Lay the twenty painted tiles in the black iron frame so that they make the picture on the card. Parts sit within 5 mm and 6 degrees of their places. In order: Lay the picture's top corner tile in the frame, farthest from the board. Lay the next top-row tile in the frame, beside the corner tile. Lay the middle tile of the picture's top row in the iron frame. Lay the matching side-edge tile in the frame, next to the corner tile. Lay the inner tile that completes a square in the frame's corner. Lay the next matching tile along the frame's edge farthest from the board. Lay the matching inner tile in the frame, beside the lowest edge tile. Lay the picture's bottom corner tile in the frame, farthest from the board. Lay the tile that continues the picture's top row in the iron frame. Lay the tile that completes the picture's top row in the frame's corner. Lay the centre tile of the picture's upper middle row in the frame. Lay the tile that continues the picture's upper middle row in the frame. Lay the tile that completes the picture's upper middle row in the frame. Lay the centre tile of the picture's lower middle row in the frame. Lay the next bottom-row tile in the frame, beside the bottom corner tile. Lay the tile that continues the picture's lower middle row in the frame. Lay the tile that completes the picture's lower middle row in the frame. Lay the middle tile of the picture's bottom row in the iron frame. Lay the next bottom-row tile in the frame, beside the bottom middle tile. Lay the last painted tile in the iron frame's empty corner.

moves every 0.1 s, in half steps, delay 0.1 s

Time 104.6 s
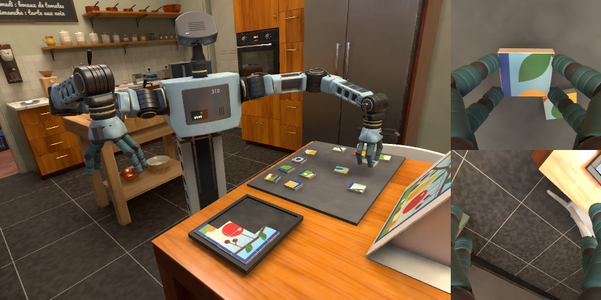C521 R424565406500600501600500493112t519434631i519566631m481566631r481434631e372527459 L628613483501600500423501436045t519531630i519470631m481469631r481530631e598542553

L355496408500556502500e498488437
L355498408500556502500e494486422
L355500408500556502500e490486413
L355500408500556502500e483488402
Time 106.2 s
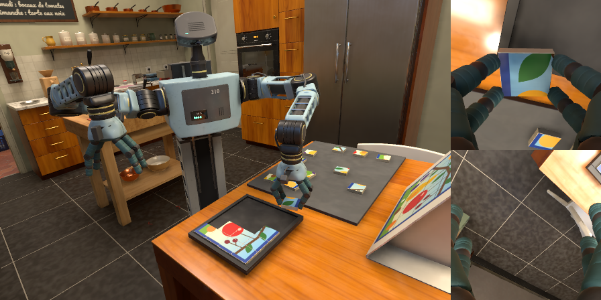C521 R424565406500600500600500493112t519434631i519566631m481566631r481434631e371527460 L539612423501600501413500550045t519531630i519470631m481469631r481530631e570540494

L422516453498544502500
L448512469498534502500
L472508483498520502500
hold
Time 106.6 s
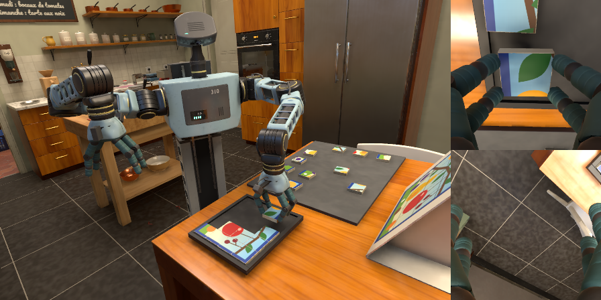C521 R424565406500600500600500493112t519434631i519566631m481566631r481434631e371527460 L526615415500600501427499569045t519531630i519470631m481469631r481530631e555544485

hold
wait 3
L501498504
L501500504
L501512504498498500500
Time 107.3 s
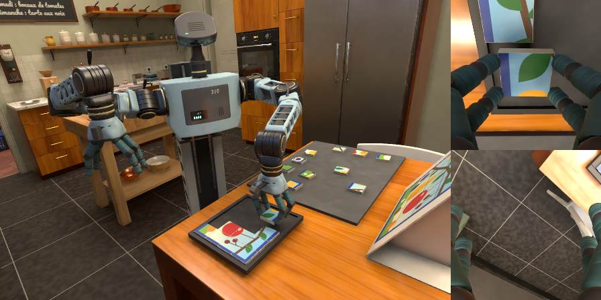C521 R424565406500600501600500493112t519434631i519566631m481566631r481434631e371527460 L525615414500600500429500571045t519531630i519470631m481469631r481530631e553545484

L499526504
L499534504498498500500
L497532504
L500524502
